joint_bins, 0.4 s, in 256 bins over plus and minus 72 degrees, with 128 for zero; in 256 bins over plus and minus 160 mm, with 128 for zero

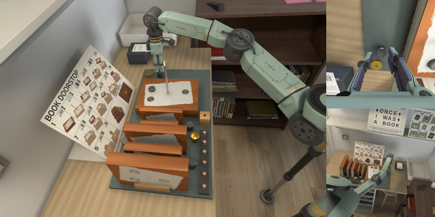R joints 35 108 -100 41 -71 97 160, 887 -166 944, 1 0 -100, -43 90 0, 41. Torso joints 607. Base. Camera 424 522 1570, 37 -53 -76, -88 -47 -10

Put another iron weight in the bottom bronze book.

128 127 128 129 128 127 129 87 128 128 128 128
